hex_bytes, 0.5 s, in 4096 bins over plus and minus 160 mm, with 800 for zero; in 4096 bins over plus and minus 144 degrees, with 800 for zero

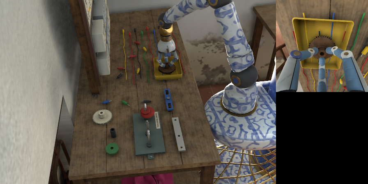R 70 994 1310, 0 100 0, -90 0 44, 25, tips 0 -20 146, 18 10 146, -17 10 146. Base. Camera 1037, -6 67 74, 100 8 0

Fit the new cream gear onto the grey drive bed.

B21905561800800800C0E8007E180782681080D7E7812807800800800
